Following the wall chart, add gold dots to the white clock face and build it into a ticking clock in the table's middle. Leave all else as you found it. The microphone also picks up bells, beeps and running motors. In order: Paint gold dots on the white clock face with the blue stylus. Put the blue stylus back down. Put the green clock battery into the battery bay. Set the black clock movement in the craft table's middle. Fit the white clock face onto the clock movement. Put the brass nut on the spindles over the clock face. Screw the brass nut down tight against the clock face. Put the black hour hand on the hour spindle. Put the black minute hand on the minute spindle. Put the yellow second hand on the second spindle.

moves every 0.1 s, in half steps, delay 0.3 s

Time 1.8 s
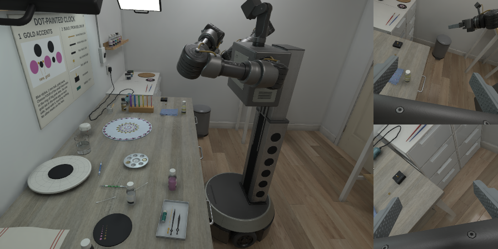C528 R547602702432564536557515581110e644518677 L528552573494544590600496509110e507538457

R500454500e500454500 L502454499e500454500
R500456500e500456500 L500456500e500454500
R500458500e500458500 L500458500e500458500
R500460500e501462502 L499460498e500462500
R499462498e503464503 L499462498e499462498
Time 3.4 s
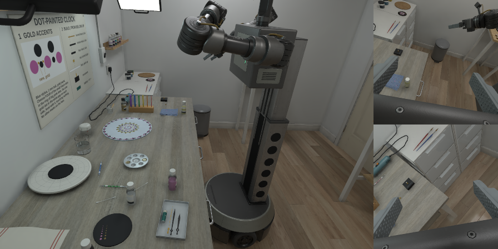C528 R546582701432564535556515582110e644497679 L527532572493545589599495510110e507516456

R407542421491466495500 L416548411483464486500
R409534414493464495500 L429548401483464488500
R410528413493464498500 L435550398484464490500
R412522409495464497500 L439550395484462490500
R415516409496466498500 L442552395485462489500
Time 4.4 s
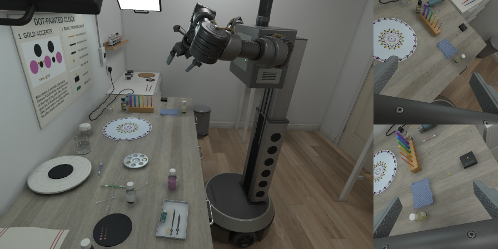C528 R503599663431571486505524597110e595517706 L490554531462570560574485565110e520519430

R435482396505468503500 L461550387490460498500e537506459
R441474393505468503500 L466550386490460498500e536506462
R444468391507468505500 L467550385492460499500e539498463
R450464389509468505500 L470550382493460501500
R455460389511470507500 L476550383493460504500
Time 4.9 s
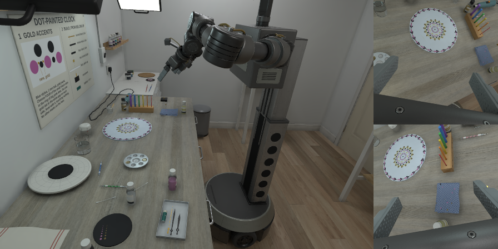C528 R484596637437571467475522594110e568532706 L479567502448577538548489587110e529520418

R461458390509470508500 L480550382493460504500
R465454389510470510500e387496432 L486550382494460505500
R474450389510472510500 L492548380494460505500
R478446391512472511500 L502546379494458508500
R486454408512476508500 L520544383495458509500
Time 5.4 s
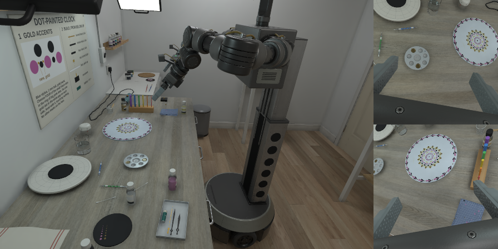C528 R473588612444571457452514587110e538540695 L472579476440578516518495598110e539524409

R490464428509482508500 L540538392495460512500
R495478460 L546530408495466509500e551512474
R501492486501496502500 L539522431496472508500
R501498502 L522512464497484505500
hold
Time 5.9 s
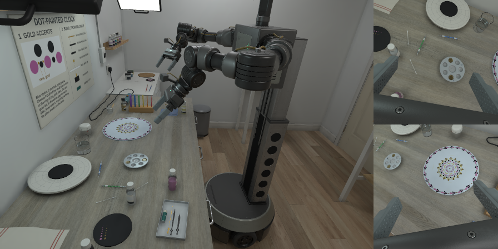C528 R466576585449571451432501573110e515535678 L474592443434574487480499598110e551531400

L500500500
hold
R502500499
hold
hold
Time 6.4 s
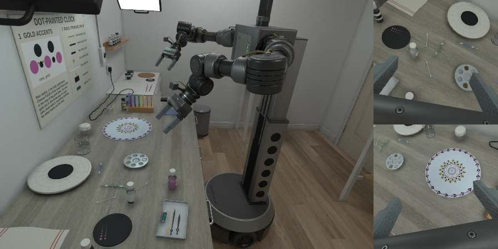C528 R466575583449571451430500572110e513535676 L480595434433571477467500594110e556532398

R501500502
hold
hold
hold
B503500496
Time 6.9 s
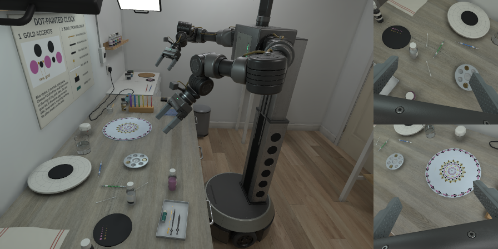C528 R467575583449571451430500572110e513535676 L480595434433571477467500595110e556532398

B512500485
B526499468
R493504504 L490504503 B539498452
R488508507 B549497440
L488504507 B556497433
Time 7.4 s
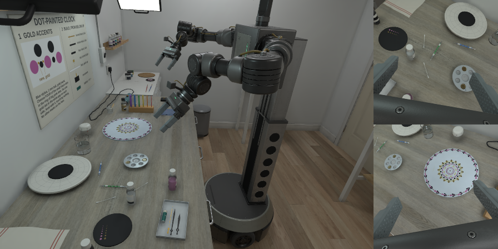C528 R466574586448571452432500574110e513535677 L475594437432570479470500595110e552532398

B560496429
B560496428
R504500502500502500500 B555497433
R501500502 B547497443
B537498455
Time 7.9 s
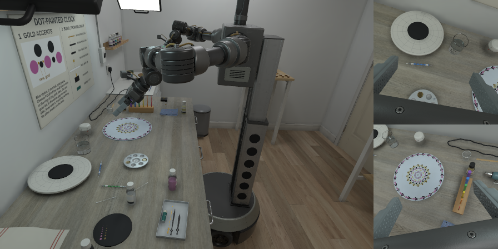C528 R450575619438571465451500587110e518535695 L424595472429571495493500600110e495532414

L506496495 B524499471
R508494494 B511499488
R507494489501498502500 L510496490
hold
hold
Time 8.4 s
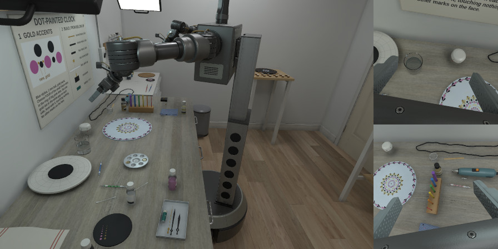C528 R443576644434571476466500594110e524535709 L394595503430571506509501600110e449532438

hold
hold
hold
R502498499
hold
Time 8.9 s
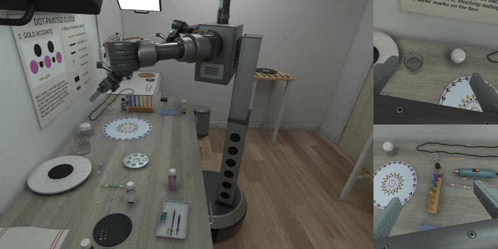C528 R444575644433571476466500594110e524535709 L394595503429571506509500600110e449532438

hold
hold
L503514487503486495497 B500500500
L507530471507472486491e487488516
L510546456512456480500e479476522
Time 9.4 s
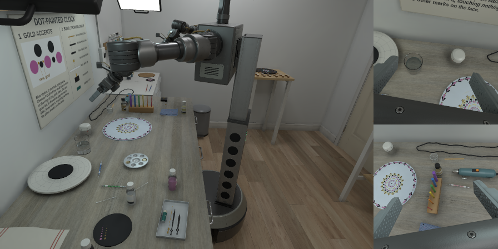C528 R444575644433571476466500594110e524535709 L394595503429571506509500600110e449532438

L512554446512448477494e478468526
L514558442511442478500e475468533
L516560440508438478494e473470540
L513558443506438482500e472484541
L515560443504438483495e473488543
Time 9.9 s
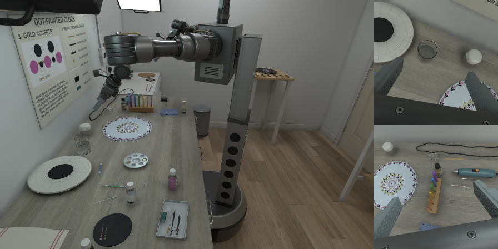C528 R444575644433571476466500594110e524535709 L396603495438578494483494598096e446529442

L515560443501438486500e475502542
L514558445501436489494
L515560446498434491500
L516562450494436492494
L516562450491436495500e472528557
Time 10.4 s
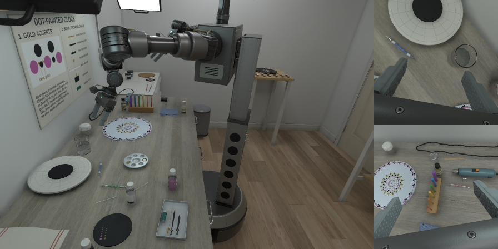C528 R444575644433571476466500594110e524535709 L400619479463588469430496571079e440525451

L516560453487438497494
L514558455484438500500
L517564458483438501495
L514566463480438504500
L511566470480444504500
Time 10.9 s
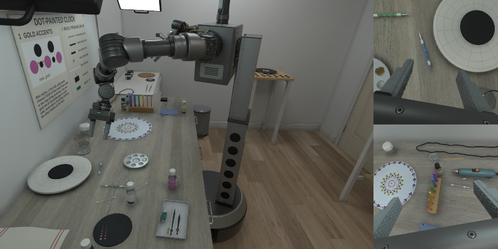C528 R444575644433571476466500594110e524535709 L403635466490586450403503523067e434533463

L509556482484460503500
L505542491490478500500
L500522497496492501500
hold
hold
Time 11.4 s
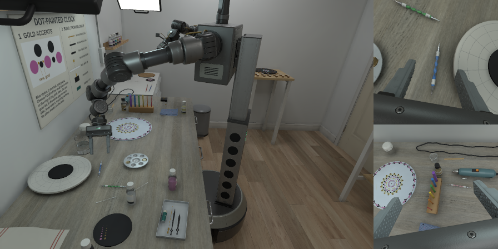C528 R443575644434571476466500594110e524535709 L406650459515577438402501478062e431552479

hold
hold
L501506486500500500484
L503512469500500500460
L505520449
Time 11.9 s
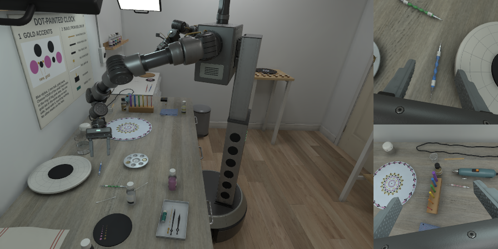C528 R444575644433571476466500594110e524535709 L406652459516577438403500476062e432556482

L503526443500500500462
L503534453
L502538475
L501536492
L500532497
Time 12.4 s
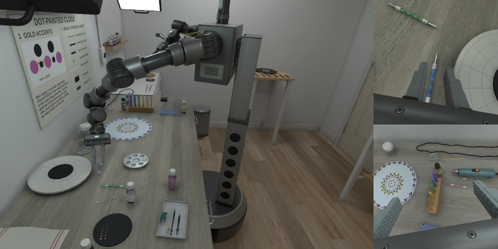C528 R444575644433571476466500594110e524535709 L407657449516577438403501476019e433558478

L500526500
L500520500
L500510500
L500504500
hold
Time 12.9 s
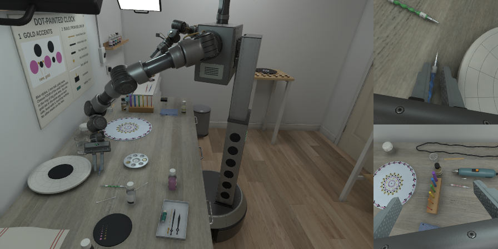C528 R444575644433571476466500594110e524535709 L407665447516577438403501476017e435566481

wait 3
L500502500
L500504500
L500506500
L500506500
L500500500
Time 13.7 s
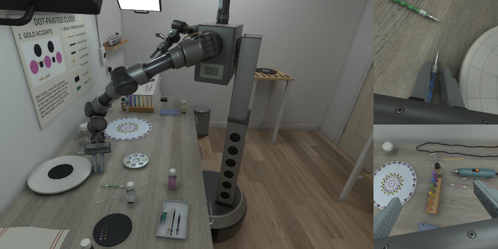C528 R444575644433571476466500594110e524535709 L407666447516577438403500476017e436568482

hold
hold
hold
hold
hold
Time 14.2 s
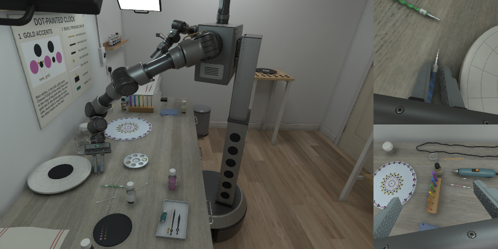C528 R444575644433571476466500594110e524535709 L407666447516577438403500476017e436568483

L500500500500502500500
L500498500498502501484
hold
hold
hold
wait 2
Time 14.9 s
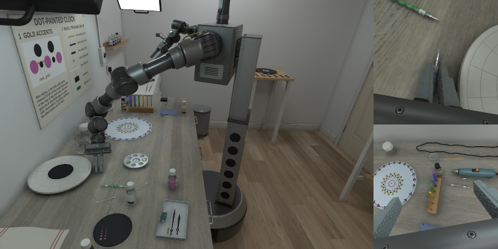C528 R444575644433571476466500594110e524535709 L407666447515576437403500477007e436568482

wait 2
L500490500
L504476502503500500500
L516456507512498505500
L531442516522496508500
L551438528532496510500
L569442537535496510500
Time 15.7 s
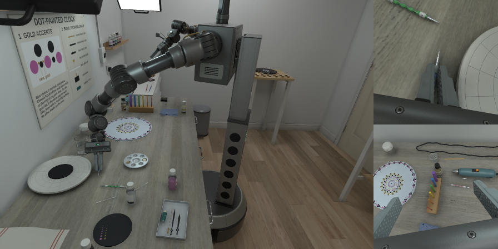C528 R444575644433571476466500594110e524535709 L408663447514577438403500477007e435566480

L581452542536494512500
L585462547536494509500
L588470547536494509500
L592476549536494509500e568474413
L593486547536494509500e572484420
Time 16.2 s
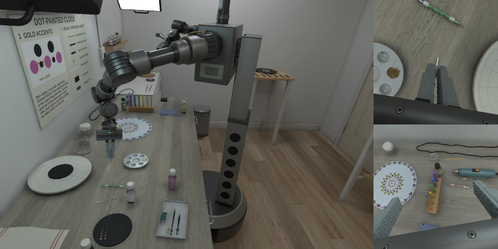C528 R444575644433571476466500594110e524535709 L423650455508592461404496473007e442546450

L592496549536494509500e572490427
L588512547538494508500
L580526543535494508500
L557536531528496506500
L532534517519498505500
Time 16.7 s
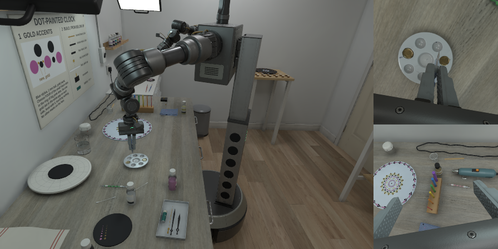C528 R444575644433571476466500594110e524535709 L445646467500599490405497468007e458541429

L514524507
hold
L501502502
hold
hold
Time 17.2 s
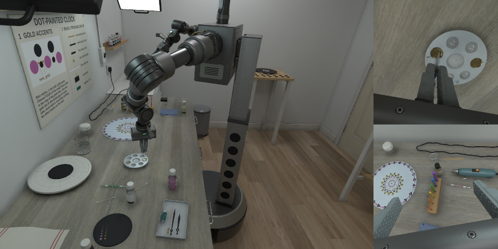C528 R444575644433571476466500594110e524535709 L455652473496600507406499465007e469543421

hold
L498506507
L496514517
L494522521
L492524519
L495522512
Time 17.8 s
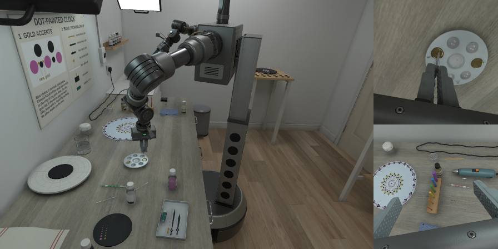C528 R444575644433571476466500594110e524535709 L455653473496600507406499465007e469543421

L498516504
hold
hold
L500494500
L497486505
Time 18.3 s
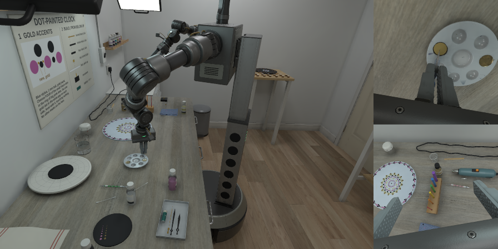C528 R444575644433571476466500594110e524535709 L454658477497600507406499465007e464547425

L486480527
L473476556
L461476581502500499500e436504558
L451478598e423502574
L448480600e422504590
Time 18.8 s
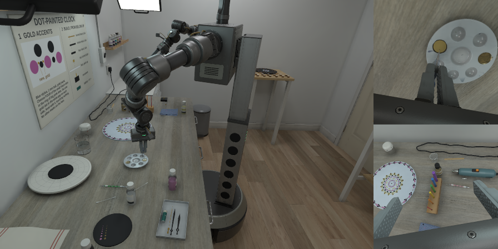C528 R444575644433571476466500594110e524535709 L453657477496600507406499465007e463547426

L449482602
L449482602
L452484602
L447486603
L447488603
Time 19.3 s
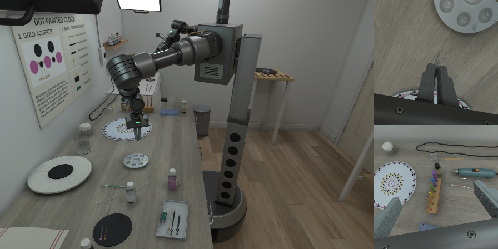C528 R444575644433571476466500594110e524535709 L441651502497600508406500465007e446547444

L449492604e459498604
L450498603e464496605
L449508602
L453520593
L463530575
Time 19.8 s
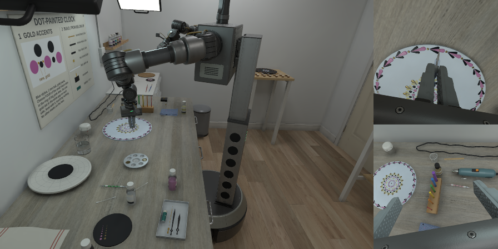C528 R444575644433571476466500594110e524535709 L428648527497600508406500465007e433548469

L472532554
L486522527
hold
hold
hold
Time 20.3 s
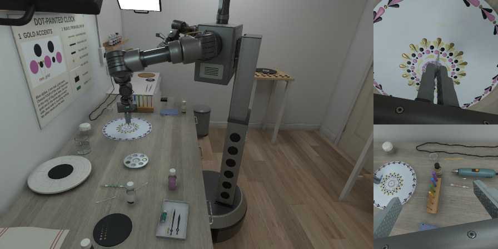C528 R444575644433571476466500594110e524535709 L418653548497600508406500465007e429552491

hold
hold
L499500498498500501500
L499500498
L499500498497500500500
hold
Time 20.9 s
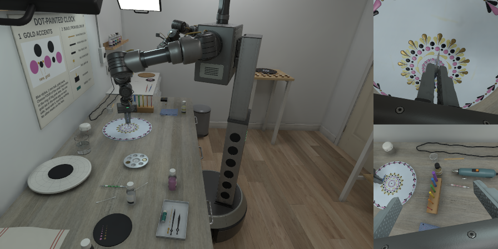C528 R444575644433571476466500594110e524535709 L417654550497600508406500465007e429553493

L500500500
hold
hold
hold
L500506503
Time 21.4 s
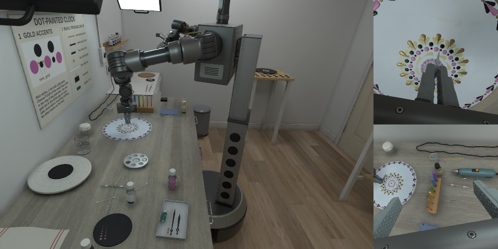C528 R444575644433571476466500594110e524535709 L417654549497600507406499465007e429553494

L497512505501500502500
L495520507503500500500
L494520505
L497516505
L500508503
hold
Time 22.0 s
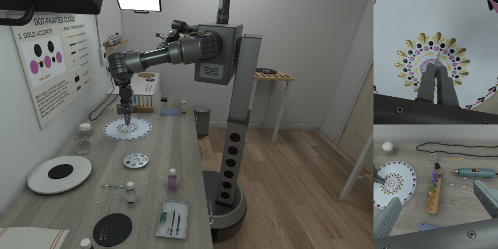C528 R444575644433571476466500594110e524535709 L416656550496600507406499465007e430554494

hold
L499500498
hold
hold
hold
hold
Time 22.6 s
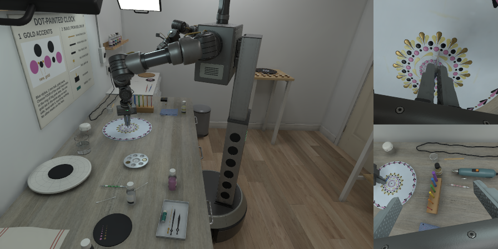C528 R444575644433571476466500594110e524535709 L416659551497600508406500465007e430556495

L500500500500498500500
L500502500498496501500
hold
hold
hold
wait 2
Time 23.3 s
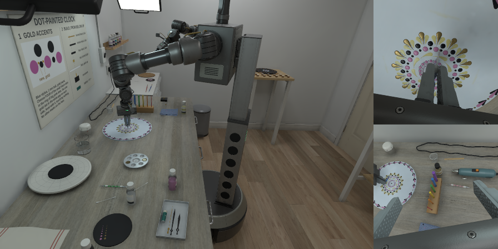C528 R444575644433571476466500594110e524535709 L416659551496600507407499463007e430556496

hold
hold
L500502500
L500504500
hold
L500502500
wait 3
L502496499
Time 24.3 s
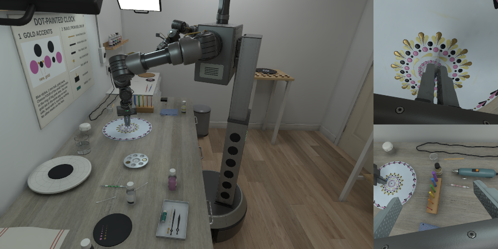C528 R444575644433571476466500594110e524535709 L416660551496600507407499463007e430557496

L500492500
L493494498500502500500
L489498496502502499500
L492502496502502499500
L496502498
L500502500
hold
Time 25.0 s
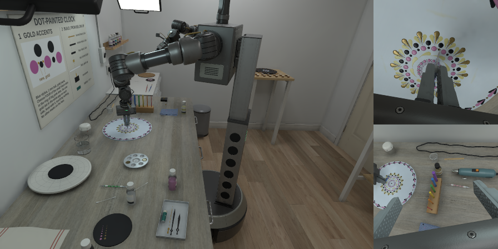C528 R444575644433571476466500594110e524535709 L415659550496600507407499464007e430556496

hold
L500500500
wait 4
L500500500498502501500
hold
hold
hold
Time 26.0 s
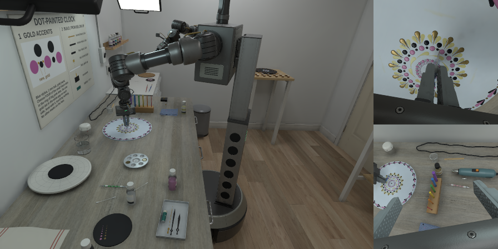C528 R444575644433571476466500594110e524535709 L414659550497600508407500465007e430556495

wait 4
L500502500
hold
L500502500
hold
hold
hold
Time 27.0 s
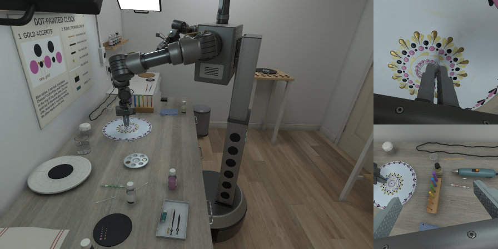C528 R444575644433571476466500594110e524535709 L414660550496600507406499465007e430556496

hold
hold
L500502500
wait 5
L500496500
L503492500
L511490507
L524492517
L537492526
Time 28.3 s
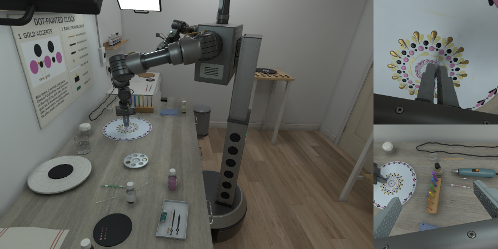C528 R444575644433571476466500594110e524535709 L414660550496600507406499465007e430557496

L543494530502498499500e500500516
L532500523e500500516
L517506512
L505510503
L500508500
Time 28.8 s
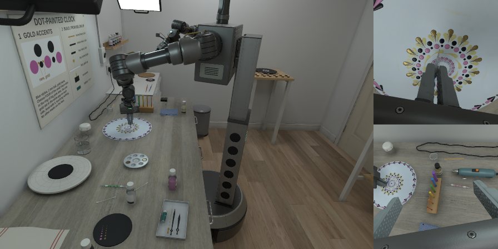C528 R444575644433571476466500594110e524535709 L419658554496600507406499465007e430556498

L500504500
hold
hold
hold
hold
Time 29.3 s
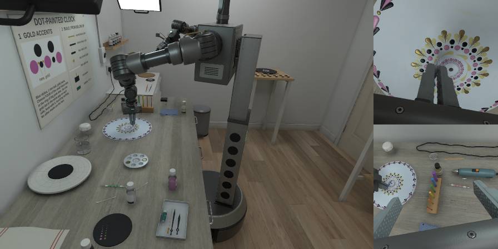C528 R444575644433571476466500594110e524535709 L423659556497600508407500464007e430557499

hold
hold
L500502500
hold
L500502500
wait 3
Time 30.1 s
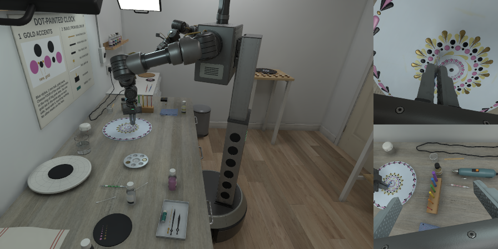C528 R444575644433571476466500594110e524535709 L423659556497600508407500464007e430557499

hold
L500502500
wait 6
L504490492
L508476481
L516454453
L527442426
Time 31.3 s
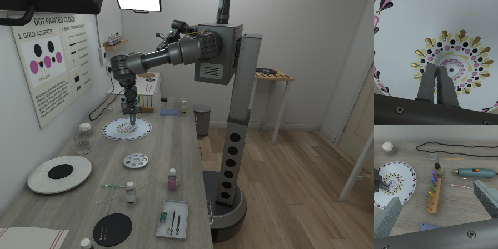C528 R444575644433571476466500594110e524535709 L423660556497600508407499465007e430558500

L538446404
L542460393
L543474389e522476394
L542480390e529476396
L543484392e537480394
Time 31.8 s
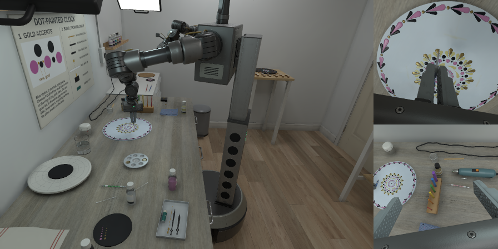C528 R444575644433571476466500594110e524535709 L428649543496600508407499464007e430551484

L545488391e547486391
L543494389e556488392
L543498389e566490391
L543502389e576490394
L543508389e584490400
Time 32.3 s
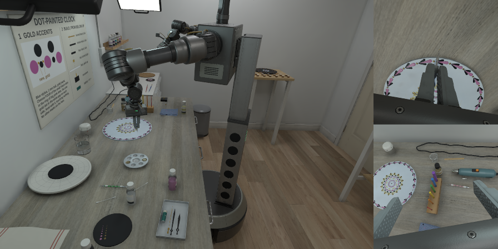C528 R444575644433571476466500594110e524535709 L438644516496600508407499464007e438546456

L542522393e586492409
L541534399
L532538419
L520536442
L510524471
